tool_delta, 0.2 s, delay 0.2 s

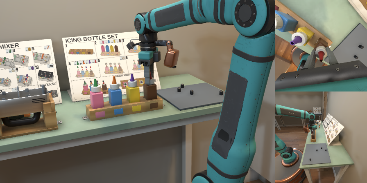R 32 385 1343, 0 100 0, 34 0 94, 35. Camera 506, -1 31 95, 100 4 0

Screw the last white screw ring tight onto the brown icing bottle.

R500499500500500526465
